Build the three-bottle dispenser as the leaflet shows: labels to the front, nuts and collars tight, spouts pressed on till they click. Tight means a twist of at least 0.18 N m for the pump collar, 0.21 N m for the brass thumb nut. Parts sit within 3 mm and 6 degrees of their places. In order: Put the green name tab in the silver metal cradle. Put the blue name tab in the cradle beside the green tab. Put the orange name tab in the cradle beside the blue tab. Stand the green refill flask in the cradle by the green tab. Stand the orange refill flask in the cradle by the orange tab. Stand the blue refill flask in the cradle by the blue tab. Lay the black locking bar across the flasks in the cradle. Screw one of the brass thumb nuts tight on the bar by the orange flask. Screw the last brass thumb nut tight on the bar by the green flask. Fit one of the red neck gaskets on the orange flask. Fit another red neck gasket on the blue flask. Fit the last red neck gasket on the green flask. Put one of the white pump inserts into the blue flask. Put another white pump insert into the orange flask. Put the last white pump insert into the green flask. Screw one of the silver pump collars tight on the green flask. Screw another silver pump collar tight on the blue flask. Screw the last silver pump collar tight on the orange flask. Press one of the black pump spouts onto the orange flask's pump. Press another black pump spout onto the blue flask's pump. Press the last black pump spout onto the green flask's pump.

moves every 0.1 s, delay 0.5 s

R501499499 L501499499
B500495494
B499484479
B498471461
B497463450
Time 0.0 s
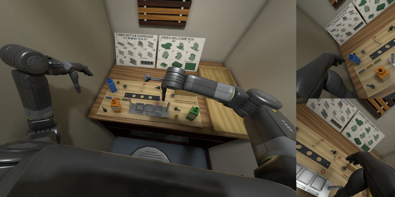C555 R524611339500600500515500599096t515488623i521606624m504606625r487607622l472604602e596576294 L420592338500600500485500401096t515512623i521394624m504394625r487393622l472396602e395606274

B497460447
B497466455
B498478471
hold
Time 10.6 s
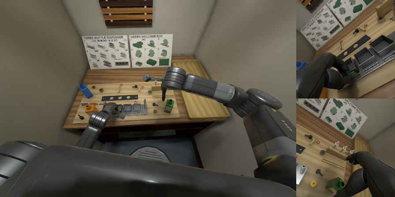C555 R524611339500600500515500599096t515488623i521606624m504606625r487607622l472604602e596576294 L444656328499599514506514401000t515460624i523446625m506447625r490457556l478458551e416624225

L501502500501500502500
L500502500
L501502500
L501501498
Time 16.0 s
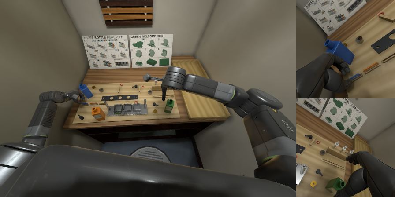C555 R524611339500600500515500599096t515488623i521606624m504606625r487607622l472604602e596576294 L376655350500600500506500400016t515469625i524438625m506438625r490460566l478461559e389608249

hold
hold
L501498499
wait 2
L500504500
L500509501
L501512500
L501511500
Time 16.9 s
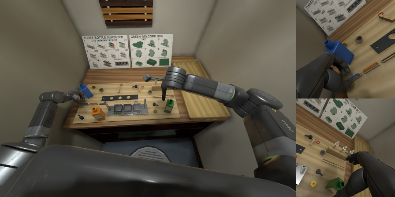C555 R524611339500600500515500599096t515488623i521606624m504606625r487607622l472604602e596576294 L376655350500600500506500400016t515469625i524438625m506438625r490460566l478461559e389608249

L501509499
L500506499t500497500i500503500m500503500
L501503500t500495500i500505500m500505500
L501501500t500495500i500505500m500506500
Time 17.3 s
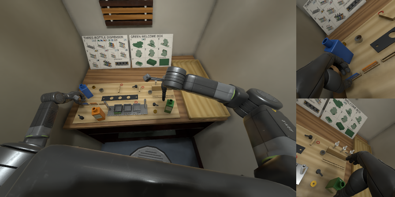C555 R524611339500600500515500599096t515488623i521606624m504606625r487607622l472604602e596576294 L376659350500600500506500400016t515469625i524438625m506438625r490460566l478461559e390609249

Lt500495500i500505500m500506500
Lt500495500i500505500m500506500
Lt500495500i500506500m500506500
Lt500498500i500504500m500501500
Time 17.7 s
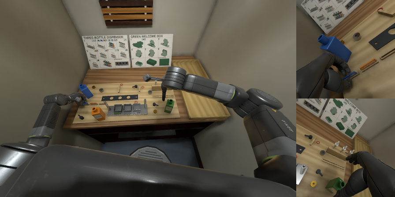C555 R524611339500600500515500599096t515488623i521606624m504606625r487607622l472604602e596576294 L376662350500600500506500400011t515466625i524440625m506440626r490460566l478461559e391610250

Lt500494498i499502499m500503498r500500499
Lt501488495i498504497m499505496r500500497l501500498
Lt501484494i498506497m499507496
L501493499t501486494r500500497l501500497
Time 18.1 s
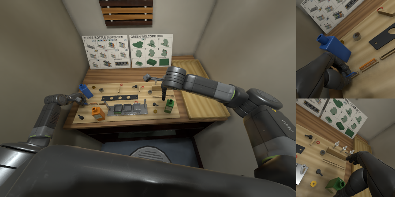C555 R524611339500600500515500599096t515488623i521606624m504606625r487607622l472604602e596576294 L376662350500600500506500400001t515462625i524446626m507446626r490460566l478461559e391610250

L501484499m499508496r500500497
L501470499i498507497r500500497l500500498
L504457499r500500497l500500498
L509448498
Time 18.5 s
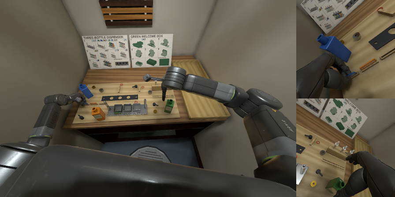C555 R524611339500600500515500599096t515488623i521606624m504606625r487607622l472604602e596576294 L376662350500600500506500400000t515460624i523447625m506447625r490460564l479461558e391610250

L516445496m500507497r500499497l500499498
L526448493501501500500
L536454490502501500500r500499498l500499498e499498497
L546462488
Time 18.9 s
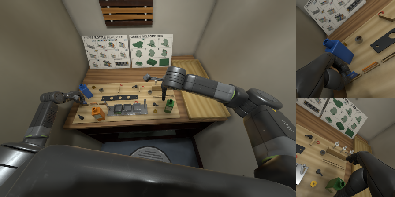C555 R524611339500600500515500599096t515488623i521606624m504606625r487607622l472604602e596576294 L376652350500600500506500400000t515460624i523447625m505447625r490460561l479460555e388607249

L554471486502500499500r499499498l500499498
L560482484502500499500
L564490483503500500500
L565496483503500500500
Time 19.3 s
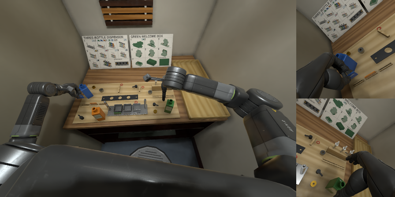C555 R524611339500600500515500599096t515488623i521606624m504606625r487607622l472604602e596576294 L386631348499600502505502400000t515460624i523447625m506447625r490459558l479459553e385604247

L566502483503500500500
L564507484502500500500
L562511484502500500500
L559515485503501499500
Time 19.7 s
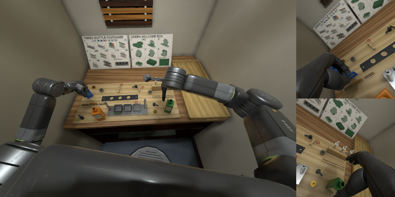C555 R524611339500600500515500599096t515488623i521606624m504606625r487607622l472604602e596576294 L409623342499600506506506400000t515460624i523447625m506447625r490458556l478458551e388608247

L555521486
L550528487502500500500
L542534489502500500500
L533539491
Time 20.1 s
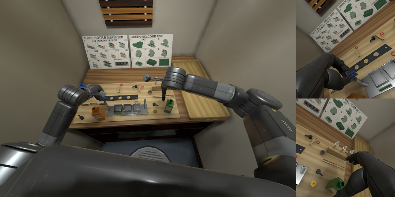C555 R524611339500600500515500599096t515488623i521606624m504606625r487607622l472604602e596576294 L435626335499600509506509401000t515460624i523447625m506447625r490458556l478458551e398616248

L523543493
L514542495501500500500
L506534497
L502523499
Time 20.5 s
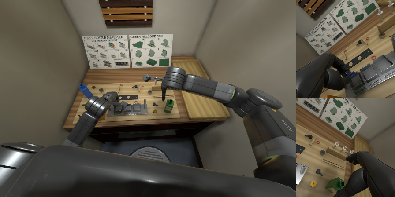C555 R524611339500600500515500599096t515488623i521606624m504606625r487607622l472604602e595576294 L455637330499599513506513401000t515460624i523447625m506447625r490458556l478458551e410624244

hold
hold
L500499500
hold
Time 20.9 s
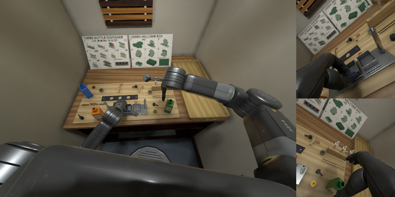C555 R524611339500600500515500599096t515488623i521606624m504606625r487607622l472604602e595576294 L462653328499599514506514401000t515460624i523447625m506447625r490458556l478458551e416626237

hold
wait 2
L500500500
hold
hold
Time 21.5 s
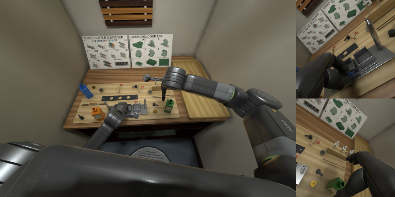C555 R524611339500600500515500599096t515488623i521606624m504606625r487607622l472604602e596576294 L462656328499599514506514401000t515460624i523447625m506447625r490458556l478458551e416626236

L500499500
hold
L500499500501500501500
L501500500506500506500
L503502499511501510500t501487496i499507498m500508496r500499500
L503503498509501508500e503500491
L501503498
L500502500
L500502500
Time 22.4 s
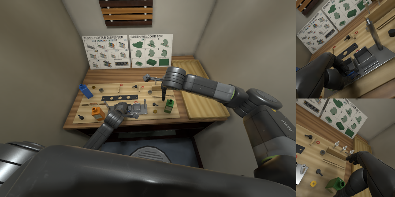C555 R524611339500600500515500599096t515488623i521606624m504606625r487607622l472604602e596576294 L462656328498599515505515401000t515460624i523447625m506447625r490458556l478458551e416626235

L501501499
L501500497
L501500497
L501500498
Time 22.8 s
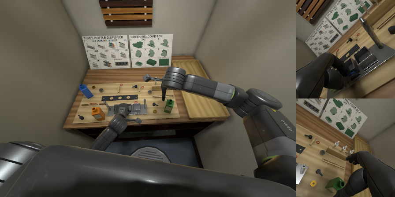C555 R524611339500600500515500599096t515488623i521606624m504606625r487607622l472604602e595576294 L462657328490596525503525403000t515460624i523447626m507448625r490457556l478458551e417626232

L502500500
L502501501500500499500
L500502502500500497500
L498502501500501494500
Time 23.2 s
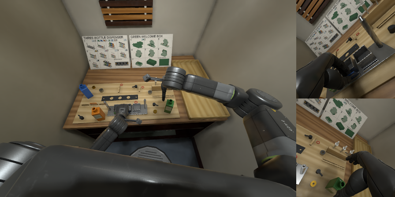C555 R524611339500600500515500599096t515488623i521606624m504606625r487607622l472604602e596576294 L462658328490596525503525403000t515460624i523447626m507448625r490457556l478458551e417626231

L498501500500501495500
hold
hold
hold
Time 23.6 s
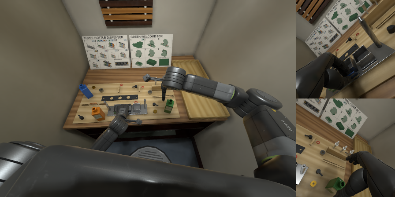C555 R524611339500600500515500599096t515488623i521606624m504606625r487607622l472604602e595576294 L463658328491596525503525403000t515461624i523447626m507448625r490457556l478458551e417626231

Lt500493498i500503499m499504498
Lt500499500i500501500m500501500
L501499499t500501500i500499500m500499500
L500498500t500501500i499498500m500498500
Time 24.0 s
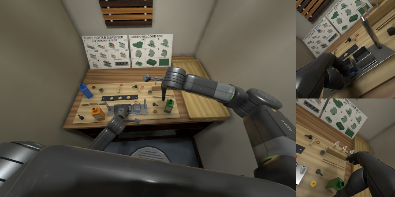C555 R524611339500600500515500599096t515488623i521606624m504606625r487607622l472604602e596576294 L462659328496597525503525403000t515461624i523447626m507448625r490457556l478458551e415625231

L500497502t500502500i500497500m500498500
L499495505t500502500i500497500m500497500
L499496506t500506500i500494500m500493500r500500503l500501503
L499498506t500504500r500501504
L500498505i501494500r500502507l501502506
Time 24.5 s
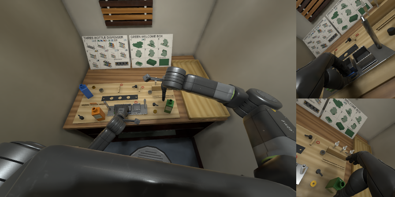C555 R524611339500600500515500599096t515488623i521606624m504606625r487607622l472604602e596576294 L462659328496597525503525403002t515463625i524446626m507446626r490457556l478458551e415625231

L500497504i501493501
L500489503t500501499i501495500m500497500r500499503l500500503
L499478501i500499500r500500502l500500502
L497463501t500501500m500499500r500500502
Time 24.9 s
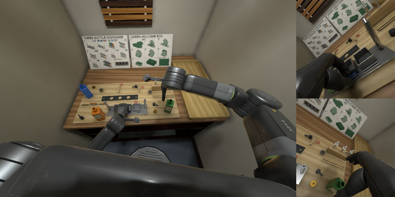C555 R524611339500600500515500599096t515488623i521606624m504606625r487607622l472604602e596576294 L462658330496597525503525403009t515467625i523444625m506442625r490458558l478459553e415625233

L492452502499500500500r500501502e491498519
L481448506498500500500l501500501e483494526
L469452509497500500500e477490528
L457462513495500499500e470484524
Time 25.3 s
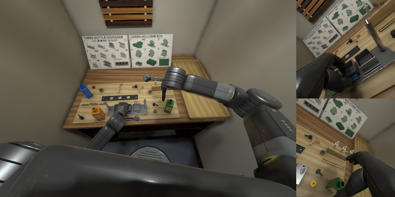C555 R524611339500600500515500599096t515488623i521606624m504606625r487607622l472604602e596576294 L462655331496597525503525403016t515468624i524437625m506438625r490459564l478460558e415625235

L447471516494499499500e464478519
L440481518494499499500e462474510
L437489518494500499500
L436497519493500499500
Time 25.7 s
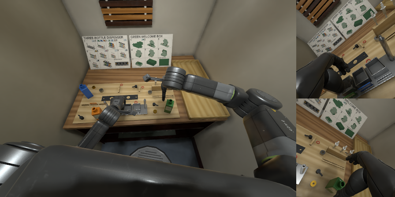C555 R524611339500600500515500599096t515488623i521606624m504606625r487607622l472604602e595576294 L456636333496597523503524403017t515469625i524438625m506437625r490459566l479461559e409623244

L437503519493499499500
L441512517494499499500
L446519516495500499500
L453529514495500500500
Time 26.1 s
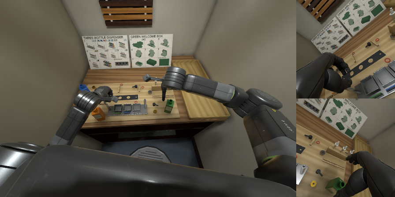C555 R524611339500600500515500599096t515488623i521606624m504606625r487607622l472604602e596576294 L434626339497599515505515401017t515469625i524438625m506437625r490460566l479461559e394613248

L461536511496499500500
L474543507
L484545504499500500500
L493540502
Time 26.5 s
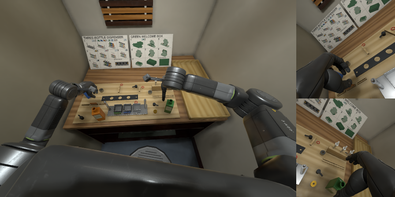C555 R524611339500600500515500599096t515488623i521606624m504606625r487607622l472604602e596576294 L409629346499600506505506400017t515469625i524438625m506437625r490460566l479461559e386605249

L498530500
L501516500
hold
hold
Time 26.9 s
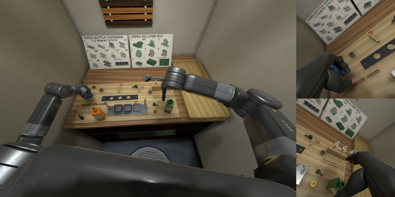C555 R524611339500600500515500599096t515488623i521606624m504606625r487607622l472604602e596576294 L394645351500600501506500400017t515469625i524438625m506437625r490460566l479461559e387606249

L501498499
hold
hold
hold
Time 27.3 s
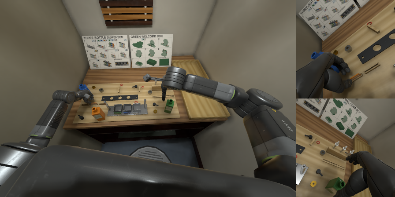C555 R524611339500600500515500599096t515488623i521606624m504606625r487607622l472604602e596576294 L393656351500600500505500400017t515469625i524438625m506437625r490460566l479461559e389608249

L501498499
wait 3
L501504500
L501510500
L501512500
L501511500
L501509500
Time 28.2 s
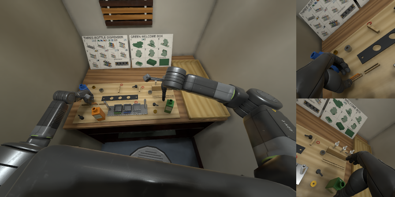C555 R524611339500600500515500599096t515488623i521606624m504606625r487607622l472604602e596576294 L393655351500600500505500400017t515469625i524438625m506437625r490460566l479461559e389608249

L501507499t500496500i500502500m500503500
L501503499t500494500i500504500m500505500
L501501499t500494500i500504500m500506500
Lt500494500i500505500m500506500
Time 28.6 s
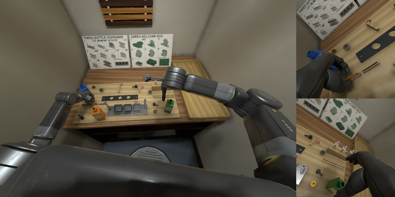C555 R524611339500600500515500599096t515488623i521606624m504606625r487607622l472604602e596576294 L393660351500600500505500400017t515469625i524438625m506437625r490460566l479461559e390609249

Lt500495500i500505500m500506500
Lt500495500i500505500m500506500
Lt500499499i500505500m500501499
Lt500494498i500501499m500503498
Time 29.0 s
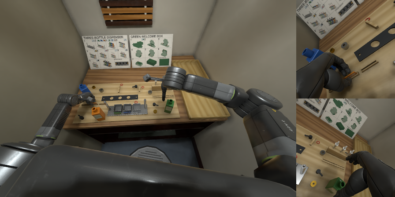C555 R524611339500600500515500599096t515488623i521606624m504606625r487607622l472604602e596576294 L393662351500600500505500400008t515464625i524441625m506442626r490460566l479461559e391610249

Lt501488496i499503498m499505497r500500498l500500499
Lt502483494i498505497m499507496r500500497l500500497
L501494499t502484494m499508496
L501485499i498507497r500500497l501500497
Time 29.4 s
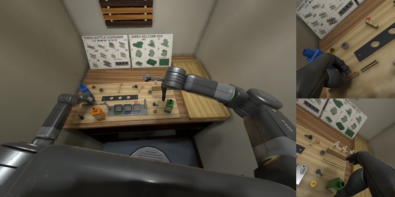C555 R524611339500600500515500599096t515488623i521606624m504606625r487607622l472604602e596576294 L393662351500600500505500400000t515461625i524446626m507446626r490460566l479461559e391610249

L501471500r500500497
L502457500i499507498l501499498
L506448499r500500497l500500498
L509445497
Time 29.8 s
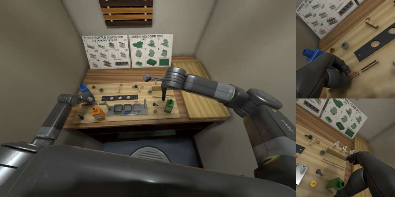C555 R524611339500600500515500599096t515488623i521606624m504606625r487607622l472604602e596576294 L393662351500600500505500400000t515459624i524446625m506446625r490460563l479461557e391610249

L516446495r500499497l500500498
L524449494501500500500
L534456492
L544466489502500500500i498507497r500499498l500499499
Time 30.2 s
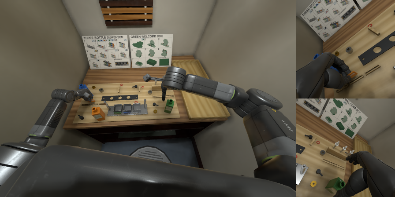C555 R524611339500600500515500599096t515488623i521606624m504606625r487607622l472604602e596576294 L394647351500600501505501400000t515459624i524445625m506446625r490460560l479460554e387606249

L553479486502500500500
L558494485502500500500e516516508
L561506484502500500500r499498499l500499499
L562514484503500500500
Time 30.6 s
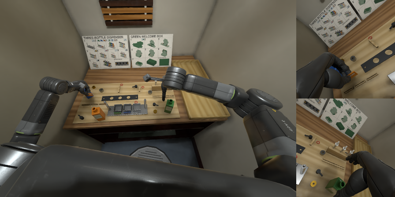C555 R524611339500600500515500599096t515488623i521606624m504606625r487607622l472604602e596576294 L403626349500600502506502400000t515459624i524446625m506446625r490459557l479460552e383602252

L561520484
L560523484502500500500
L559524485503500499500
L559525485503501499500
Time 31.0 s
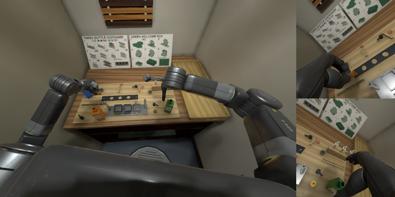C555 R524611339500600500515500599096t515488623i521606624m504606625r487607622l472604602e596576294 L425623343499600505506505400000t515459624i523446625m506446625r490458556l478459551e389607255

L557527485503501500500
L553528486
L547531487502500500500
L540534489502500500500e526512488
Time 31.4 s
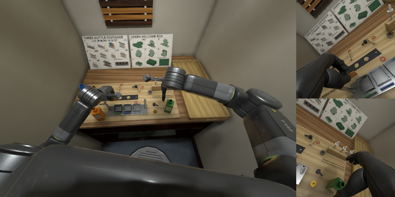C555 R524611339500600500515500599096t515488623i521606624m504606625r487607622l472604602e596576294 L450632337499600509506509401000t515459624i523446625m506446625r490457556l478458551e402618255

L528533492e516507489
L516528495e508504492
L506518498
L502509499
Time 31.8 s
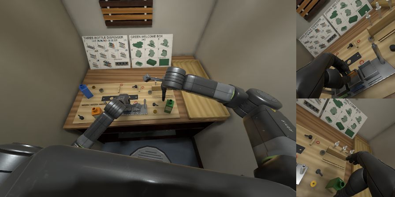C555 R524611339500600500515500599096t515488623i521606624m504606625r487607622l472604602e595576294 L471644332499599512505512401000t515459624i523446625m506446625r490457556l478458551e417626252

hold
Lt501486495m499508497
hold
hold
